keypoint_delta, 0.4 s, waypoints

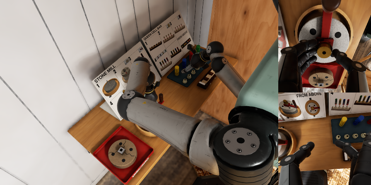R 164 815 880, -45 79 41, 67 -1 75, 48, tips 0 -34 145, 23 96 135, 0 32 147, -23 102 129. L -54 908 685, 1 100 0, 77 0 -64, 34, tips 0 27 145, 23 -26 146, 0 -25 147, -23 -26 146. Base. Camera 1038, -10 74 66, 99 13 0

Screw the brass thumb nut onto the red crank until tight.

R500501499503498505498498498t500500500i500504496m500500500r500500500 L500500500493499506509499493t500494500i500506500m500502500r500506500 B500499500
